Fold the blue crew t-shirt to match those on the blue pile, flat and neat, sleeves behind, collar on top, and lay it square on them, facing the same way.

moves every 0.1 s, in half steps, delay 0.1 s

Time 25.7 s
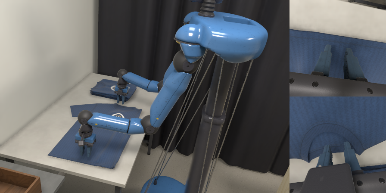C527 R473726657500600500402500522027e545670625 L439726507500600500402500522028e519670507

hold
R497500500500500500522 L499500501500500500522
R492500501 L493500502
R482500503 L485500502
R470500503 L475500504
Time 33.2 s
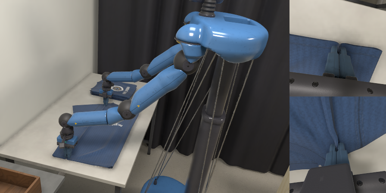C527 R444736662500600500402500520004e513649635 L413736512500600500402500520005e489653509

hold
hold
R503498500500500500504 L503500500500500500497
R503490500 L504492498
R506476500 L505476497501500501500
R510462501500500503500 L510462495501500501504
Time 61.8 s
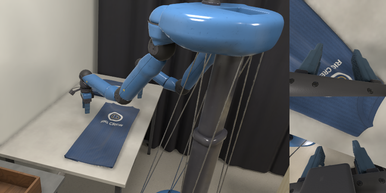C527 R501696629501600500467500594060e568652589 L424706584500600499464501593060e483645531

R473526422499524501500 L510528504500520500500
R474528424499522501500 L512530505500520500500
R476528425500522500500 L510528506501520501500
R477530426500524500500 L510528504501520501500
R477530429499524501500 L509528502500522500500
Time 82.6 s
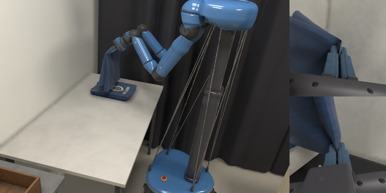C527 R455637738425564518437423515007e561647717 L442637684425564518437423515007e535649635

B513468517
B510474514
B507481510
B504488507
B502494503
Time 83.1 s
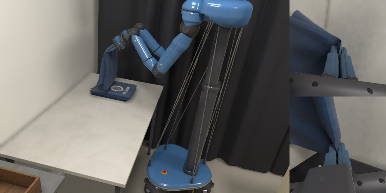C527 R450637746425564514437423511007e557647729 L440637692425564514437423511007e535649645

hold
hold
hold
hold
hold
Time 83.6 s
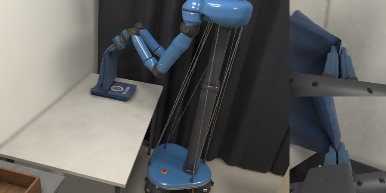C527 R450637746425564514437423511007e557647729 L440637691425564514437423511007e535649646

hold
hold
hold
hold
hold
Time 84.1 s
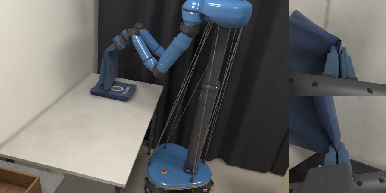C527 R450637746425564514437423511007e557647729 L440637691425564514437423511007e535649646

hold
hold
hold
hold
hold
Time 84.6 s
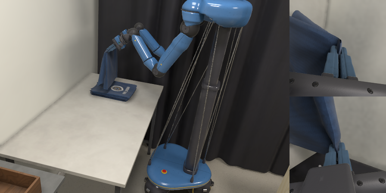C527 R450637746425564514437423511007e557647729 L440637691425564514437423511007e535649646

hold
hold
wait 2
R499500501 L499498501
R497500503 L495498503
R492498506 L490498505
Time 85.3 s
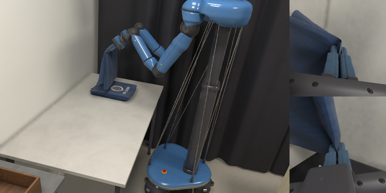C527 R450637746425564514437423511007e557647729 L440637692425564514437423511007e535649646

R486498509 L486498509500500500500
R481500513 L481500513
R478500516500500500500 L475502516
R473502519 L470500519500502500500
R467502522500502500500 L465500522
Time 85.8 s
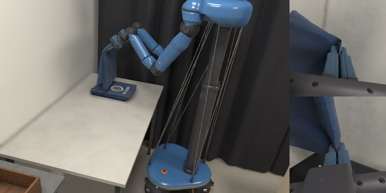C527 R444637750425564514437424511007e553645731 L434637696425564514437424512007e531646649

R463502524 L459502522
R458502524 L455504524
R455504524 L452504524501502501500
R453506523500502500500 L450506523
R453506520 L449506522500502500500
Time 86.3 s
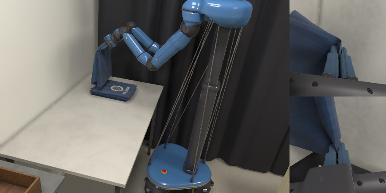C527 R432639757425565515437424513007e545639734 L421639702425564515437423513007e523639653

R452506519 L450506520
R453506517 L453506517
R454508516501502501500 L453508514
R460508512 L457508513501502501500
R464508511 L461508511
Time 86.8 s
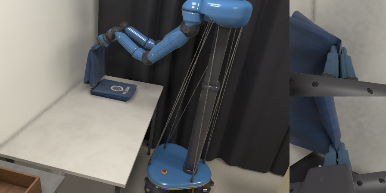C527 R420641761425565516437424513007e538632737 L408641707425564515437424513007e516633656

R468508509 L468508509
R473506506 L475506507
R480506504 L479504506
R486504504 L485504502
R490502502 L490502502
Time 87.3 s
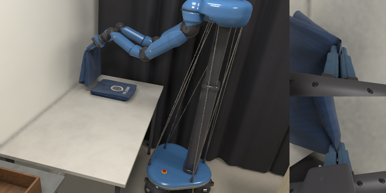C527 R412644763425564516437424513007e532625738 L400644709425564516437423514007e510626658

R494498500 L494502500
hold
hold
hold
hold
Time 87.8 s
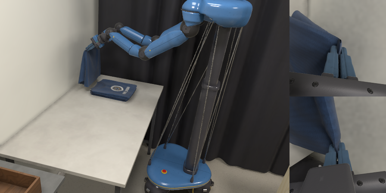C527 R411644764425564516437423513007e531624738 L399644709425564516437423513007e509625658

hold
L501498499
R500500497
hold
hold
hold
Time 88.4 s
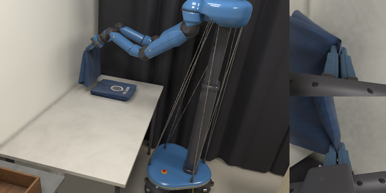C527 R411644763425564516437423513007e531624738 L399644709425564516437423513007e509625658

R501498501
hold
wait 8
R501500499 L501500499
R501504499 L501504499
R503510500 L503510500
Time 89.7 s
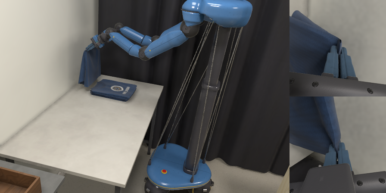C527 R411645763425564516437423513007e531624738 L399645709425564516437423513007e509625658

R504514501 L503514500
R506520500 L506520500
R507524498 L507524498
R510526498 L510528498
R513530498 L513530498
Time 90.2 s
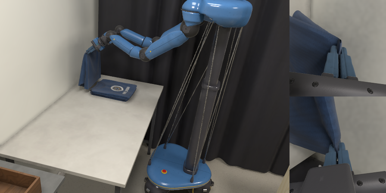C527 R412651763425564516437424513007e533626738 L400651709425564516437423513007e511628657

R520532496 L520532496
R527532494 L527532494
R534532492 L534532492
R538530491 L538530493
R539530492 L541530493
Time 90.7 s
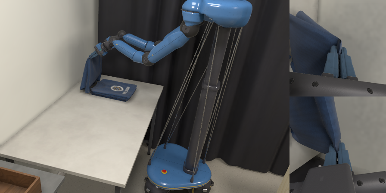C527 R418659762425564516437423513007e539633736 L407659708425564516437423513007e516633655

R539530492 L539530492
R538530493 L538530491
R536532492 L536530492
R536532492 L536530492
R536530492 L536530492
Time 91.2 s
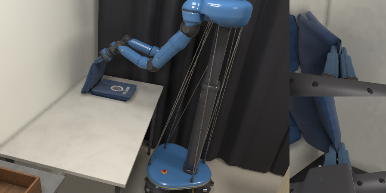C527 R429668760425564516437423513007e549642734 L417668705425564516437423513007e525642651

R535528494499500499500 L535530494500500497500
R535528494 L535530494
R536530492500500497500 L536530492
R536530492 L538530491
R536530492 L536528492500500497500
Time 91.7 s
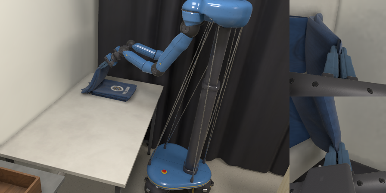C527 R439677757426566516436424514007e561649732 L428677703426565516436424514007e535649646

R536530492501500499500 L536528492
R536528492 L538530493
R536528492500500497500 L536530492
R538530493 L536530492500500497500
R536530492 L536530492
